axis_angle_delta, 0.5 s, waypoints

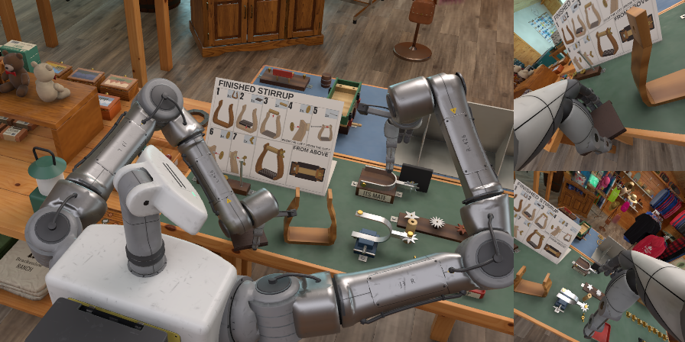R 574 -354 401, 0 0 -100, 100 0 0, 104, tips 9 -10 133, 25 112 135, 7 113 135, -11 113 131. L 528 -37 55, 0 1 -100, -81 -58 -1, 63, tips 12 -10 134, 25 -89 135, 7 -89 135, -11 -90 131. Base. Camera -523 -393 1183, 74 24 -63, 34 -94 3

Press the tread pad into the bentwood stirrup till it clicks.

right position: 0.0 0.0 0.0; rotation: 0.11 -0.98 -0.17 0.2; thumb: 0.0 0.0 0.0
left position: -3.6 -8.1 -0.4; rotation: -0.01 0.01 -1.00 17.6; gripper: 4.8; thumb: 0.1 -3.1 -0.5; index: -0.1 1.7 -0.2; middle: 0.0 0.9 -0.2; ring: 0.0 0.4 0.0
base: 0.0 0.0 0.0
